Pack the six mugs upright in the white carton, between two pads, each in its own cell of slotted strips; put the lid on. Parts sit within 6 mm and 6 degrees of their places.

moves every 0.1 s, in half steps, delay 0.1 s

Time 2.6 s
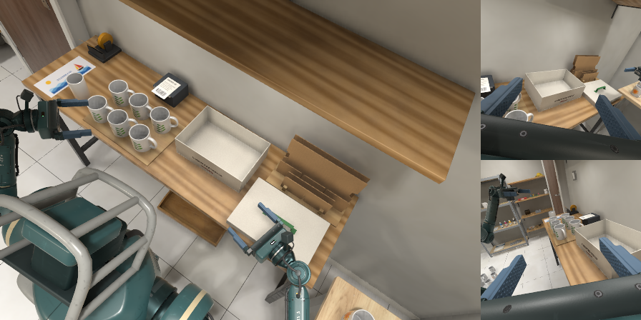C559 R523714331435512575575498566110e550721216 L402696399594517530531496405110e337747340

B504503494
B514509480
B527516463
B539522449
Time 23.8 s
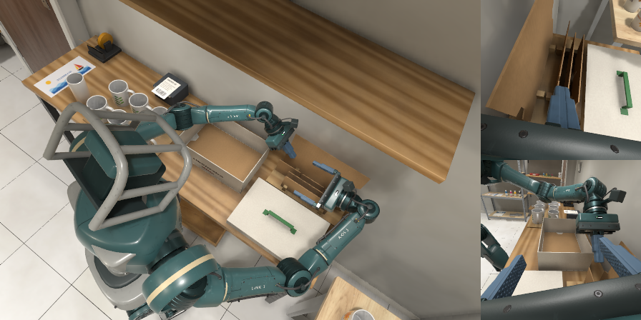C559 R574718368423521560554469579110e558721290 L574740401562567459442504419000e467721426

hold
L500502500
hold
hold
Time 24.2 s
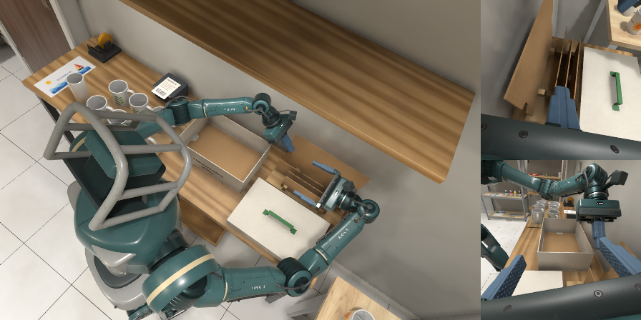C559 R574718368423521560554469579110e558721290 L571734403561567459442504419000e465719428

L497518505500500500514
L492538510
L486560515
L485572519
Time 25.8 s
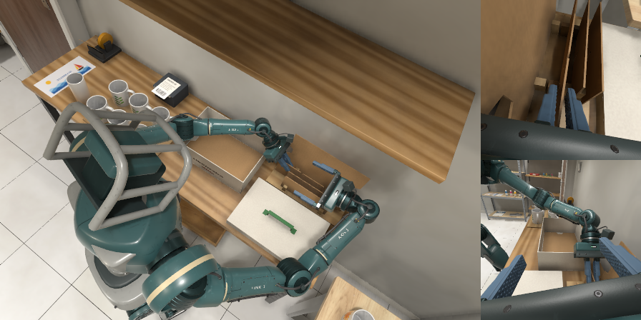C559 R574718368423521560554469579110e558721290 L577766402561567458442502419014e468731419

hold
hold
hold
hold
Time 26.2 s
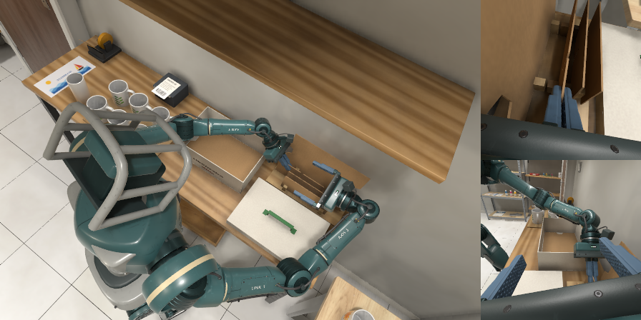C559 R574718368423521560554469579110e558721290 L577766401561567458442502419002e468731419

hold
L500478500
L500454500
L498428498
L497412497
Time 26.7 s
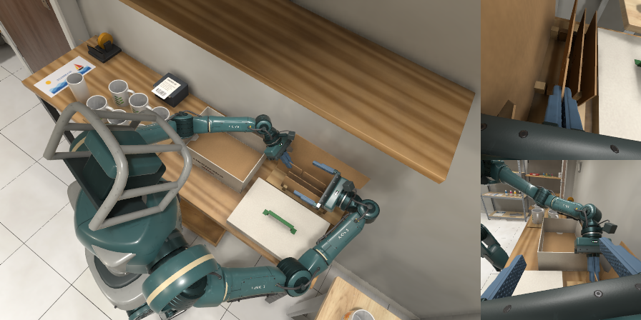C559 R574718368423521560554469579110e558721290 L577760401561567458442502419002e468729420

L492402498
L485400501500500500500
L468410513
L448426529
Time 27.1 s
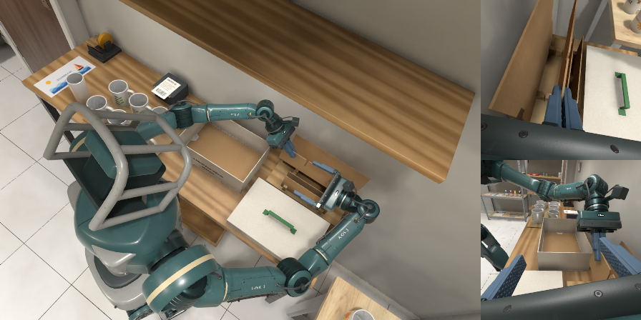C559 R574718368423521560554469579110e558721290 L573737402561568459442503418002e466719427

L430440538
L419454539498498500500e435502545
L414472536498494500500e425514541
L406488534498492502500
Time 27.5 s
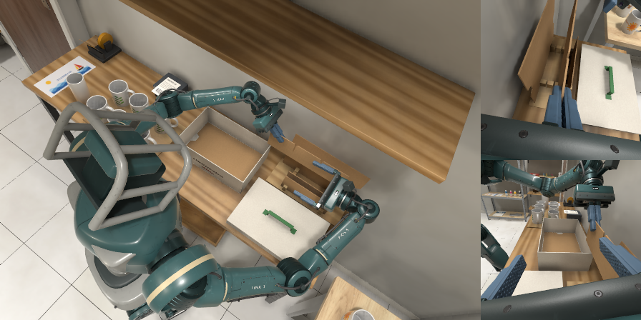C559 R574718368423521560554469579110e558721290 L556726411563567460444503417002e452719437

L403502530498492502500
L402512527498490502500
L402516525498488502500
L402516525498488500500
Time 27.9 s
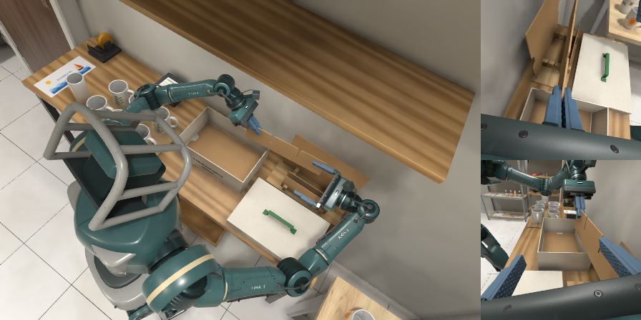C559 R574718368423521560554469579110e558721290 L537727417565567464451502413002e436721443

L402516525498490500500
L402516525498490502500
L408516525498490502500
L417514522498490502500
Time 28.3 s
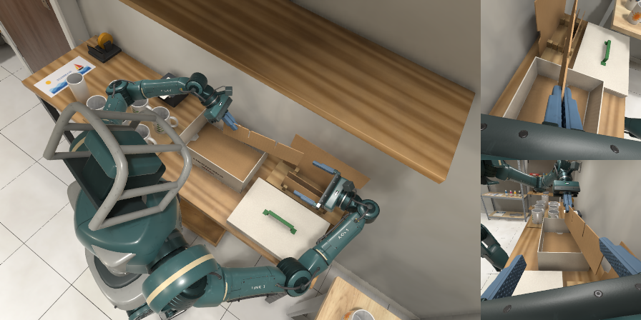C559 R574718368423521560554469579110e558721290 L516730422568567470459501409002e411721445

L437510517498492502500
L459506509500494500500
L480504506500498500500
hold
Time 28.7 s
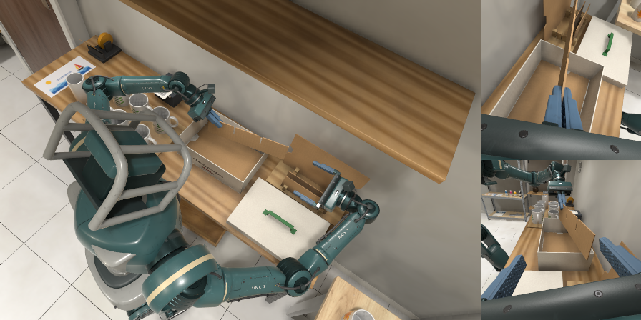C559 R574718368423521560554469579110e558721290 L504732426570567473464500407002e393715443

hold
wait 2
R500500498 L502500498 B500500501
R503500495500502500500 L507500497 B499500503
R506500491 L511500496500502500500 B499500505
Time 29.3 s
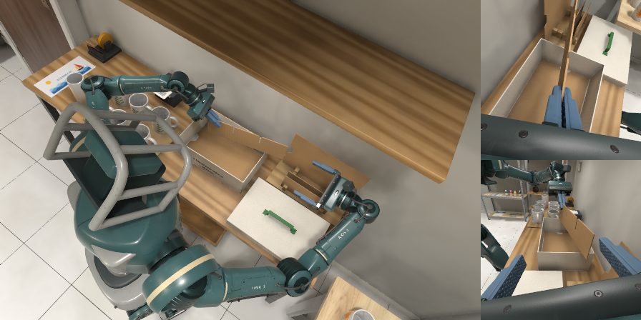C559 R574718368423521560553469579110e558721290 L504732426569567473464500407002e392715443

R507500487500504500500 L513500495500504500500 B499500507
R510500484500504500500 L517502496500504500500 B498500510
R513500480500504500500 L520500492500504500500 B498500512
R514498476500506500500 L523498491500506500500 B498500513
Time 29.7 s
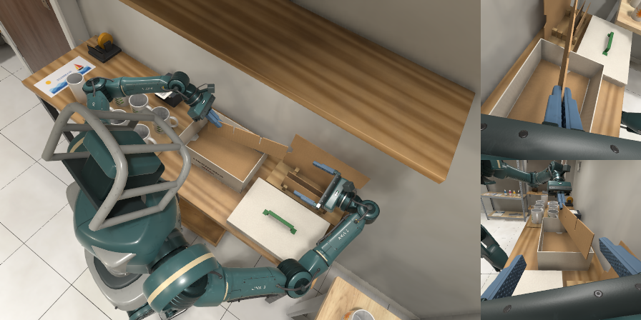C559 R574718368423521561554469579110e559722289 L504732426569567473463500407002e393717442

R514500474500506500500 L527500490500506500500 B497500515
R516502473500506500500 L531502489500506500500 B497500517
R517500471500506500500 L533500489500506498500 B497500518
R520500468500508500500 L536500487500508498500 B496499519
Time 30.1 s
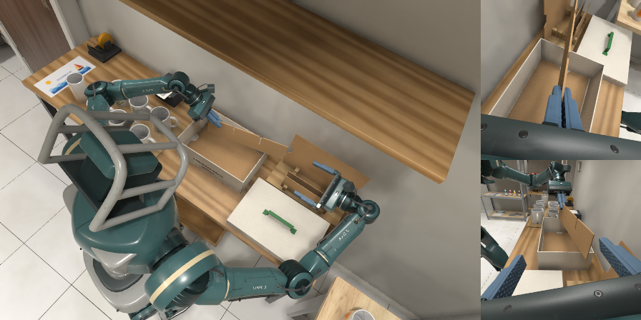C559 R574718368423521561554469579110e559723289 L504732426569567473463500407002e394721440

R520500464500508500500 L538500486500508500500 B496499520
R519498461500508500500 L538498484500508500500 B496500521
R520500464500510500500 L540500484500508500500 B496500522
R522500464500510500500 L540502486500510500500 B496500523
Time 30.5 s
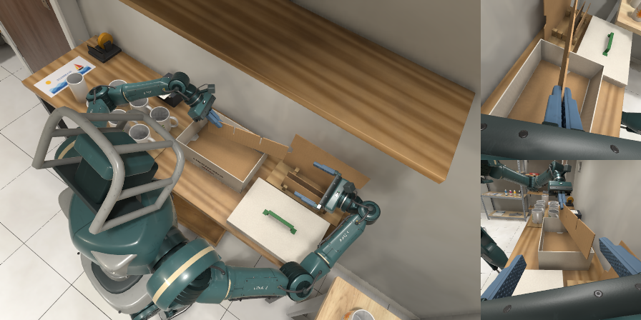C559 R574718368424521561554469579110e560723287 L504732426569567473463500407002e396723437

R523500460500510500500 L543500483500510500500 B495500524
R523500460500508500500 L543498483500510500500 B495500524
R521500460500508500500 L541498483500508498500 B496500524
R523500460500510500500 L542500485500508498500 B496499523
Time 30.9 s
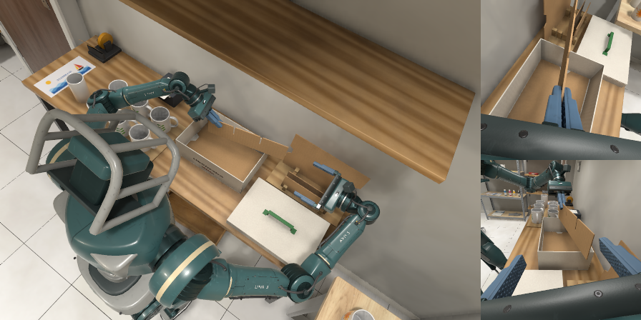C559 R574718368424521561554469578110e561724286 L504732425569567472463500407002e396724434

R523502462500510502500 L542500487500510500500 B496499523
R521500462500510500500 L540500484500510500500 B496500523
R520500466500508500500 L538500486500508500500 B496500522
R520500466500508500500 L536502486500508500500 B496500520
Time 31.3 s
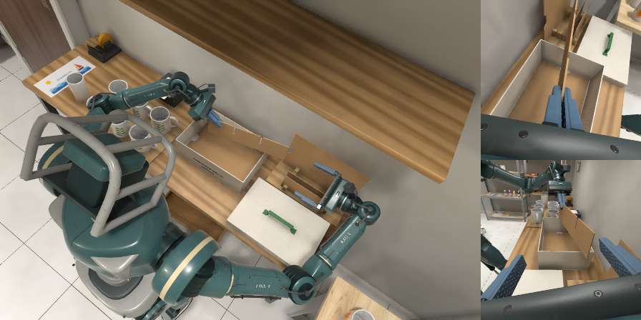C559 R575718368424521561554469578110e562723285 L504732426569567472463500407002e397725429

R520500466500508500500 L536500486500508500500 B496500519
R518500467500506500500 L534500487500506500500 B496500519
R514500472500506500500 L529498490500506500500 B497500518
R514500476500506500500 L527498490500506498500 B497500515
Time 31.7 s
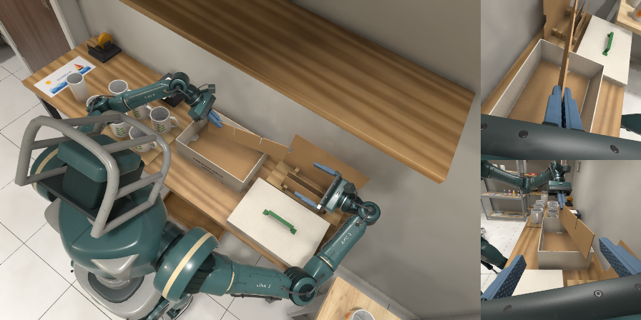C559 R575718367424521561554469578110e562723284 L504732425569567472463500407002e398724426

R513500478500506500500 L525500491500506500500 B498500513
R513500480500504500500 L522502493500504500500 B498500512
R510500484500504500500 L518500494500504500500 B498500510
R507500487 L513500495 B498500508
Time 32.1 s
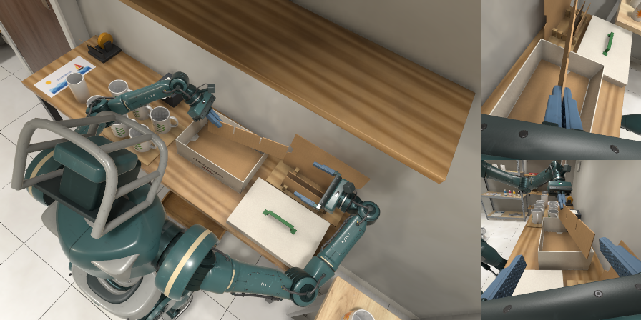C559 R575718367424521561554469578110e563722284 L504732426569567472463500407002e398724424

R507500489500502500500 L509498496 B499499506
L507500497
R502500498 L504500499500502500500 B500500501
L500500500
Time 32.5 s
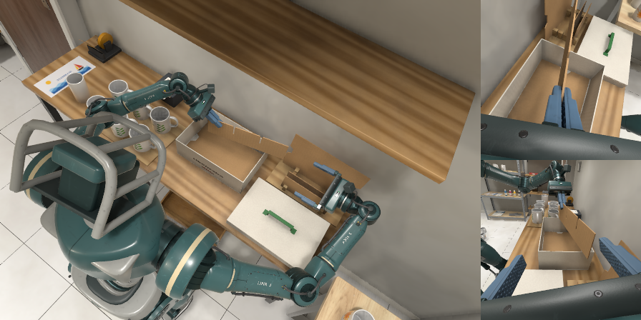C559 R575718367424521561554469578110e563722284 L505732425569567473463500407002e398724422

hold
hold
hold
R504510501495502497460 L482506508
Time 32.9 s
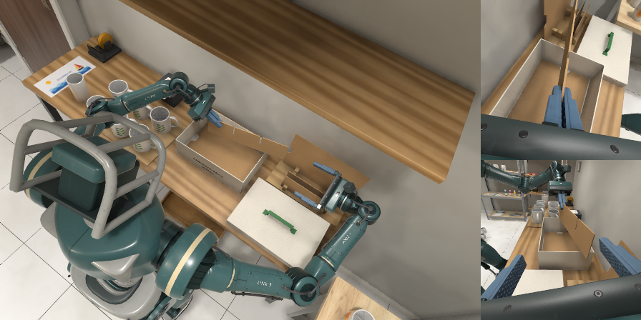C559 R575718367423521561554469578110e563722284 L504732425569567472463500407002e398724422

R510522502487502493460 L462510516
R516534502480502487460 L448514521500498500500
R520542502475504484460 L439518525
R522548503471506483460 L434520528500498500500
